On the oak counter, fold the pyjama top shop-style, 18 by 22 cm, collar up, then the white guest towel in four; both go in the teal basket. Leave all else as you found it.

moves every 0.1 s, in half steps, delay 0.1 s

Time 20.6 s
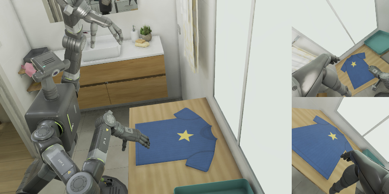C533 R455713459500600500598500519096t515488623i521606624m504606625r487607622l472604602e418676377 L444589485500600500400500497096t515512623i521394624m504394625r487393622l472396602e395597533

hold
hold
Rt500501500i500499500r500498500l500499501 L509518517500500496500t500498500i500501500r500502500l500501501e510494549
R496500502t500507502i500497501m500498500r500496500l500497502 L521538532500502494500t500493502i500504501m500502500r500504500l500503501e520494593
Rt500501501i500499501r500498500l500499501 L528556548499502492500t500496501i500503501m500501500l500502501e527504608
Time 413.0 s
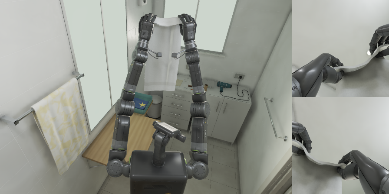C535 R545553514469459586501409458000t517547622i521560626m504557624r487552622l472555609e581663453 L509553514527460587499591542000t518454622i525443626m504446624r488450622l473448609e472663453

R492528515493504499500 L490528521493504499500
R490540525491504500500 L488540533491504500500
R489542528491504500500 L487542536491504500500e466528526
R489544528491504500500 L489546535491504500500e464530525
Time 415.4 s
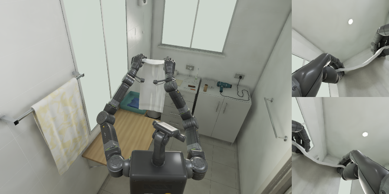C535 R535637555492510599502401511000t517547622i521560626m504557624r487552622l472555609e581717478 L497637563549510587498599490000t518454622i525443626m504447624r488450622l473448609e436706472

R495588525486506503500 L496588531486506503500
R495590525484506504500 L496590531486506503500
R493586522487504505500 L497586529487506505500
R495586521487504505500 L496586527487504505500
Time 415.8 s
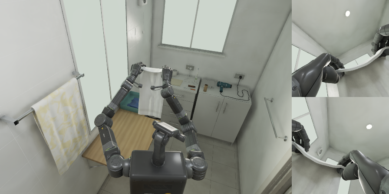C535 R533657561496521598505402521000t517547622i521560626m504557624r487552622l472555609e580728478 L496657570552520583495598479000t518454622i525443626m504447624r488450622l473448609e432711471

R497586520486504503500e497540495 L498586526487504505500
R497582517486504503500 L501582524487504505500
R499580516487506505500 L499578521487504505500
R498576514488504504500 L500576518488504504500i495518492
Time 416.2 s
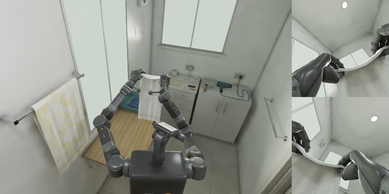C535 R532675565498530595509405530000t517547622i521560626m504557624r487552622l472555609e579737476 L495675577554530579491595470000t518454622i525443626m504447624r488450622l473448609e430714470

R498574514488504504500 L500574518488504504500
R497570513490504503500 L502572517488504504500
R499568512490504503500e495528491 L503568514490504503500i496519492
R500564509490502503500e501522493 L502564513491504505500
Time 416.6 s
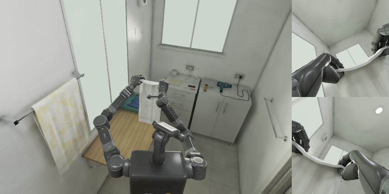C535 R531692569500537593512408537000t517547622i521560626m504557624r487552622l472555609e576746474 L495692581555537574488592463000t517454622i524443626m504447624r488450622l473448609e429714470

R502558508491502505500 L503558510491502505500
R502556508493504504500 L502552508493502504500
R501548506494502501500 L504550507492502502500
R501528502496502500500 L502528504
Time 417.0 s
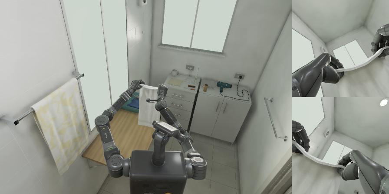C535 R531705571501543590515411543000t517547622i521560626m504557624r487552622l472555609e576751473 L495705584556543571485589457000t516454622i523443626m504447624r488450622l473448609e430715471

hold
hold
hold
hold
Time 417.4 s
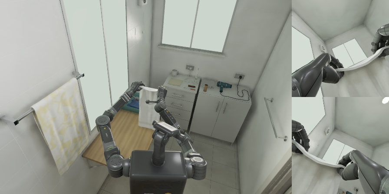C535 R531709572502545589516412544000t517547622i521560626m504557624r487552622l472555609e576753472 L495709585556545570485588456000t516454622i523443626m504447624r488450622l473448609e431716471

hold
R504498500 L506498499
R505498502
hold
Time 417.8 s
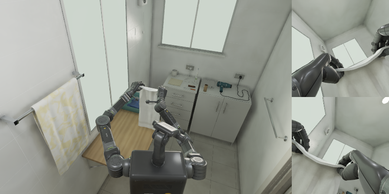C535 R531709572501545589516412544000t517547622i521560626m504557624r487552622l472555609e576752472 L495709585556545570485588456000t516454622i523443626m504447624r488450622l473448609e431716471

hold
L503498496
hold
hold
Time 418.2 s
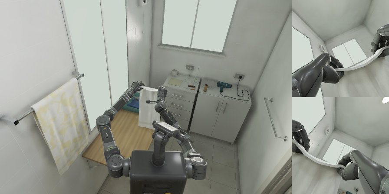C535 R531709572501545589516412544000t517547622i521560626m504557624r487552622l472555609e576752472 L495709585556545570484588456000t516454622i523443626m504447624r488450622l473448609e432716471

hold
hold
hold
hold
